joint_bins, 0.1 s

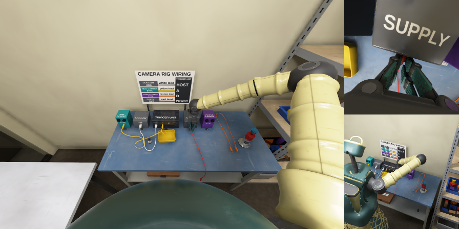R joints 106 33 45 106 -85 -53 66, 694 -152 56, -1 0 -100, 0 -100 0, 11. Torso joints 730. Base. Camera 132 0 780, 70 0 -72, 0 -100 0

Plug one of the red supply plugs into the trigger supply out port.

128 128 128 128 128 128 128 12 128 128 128 128
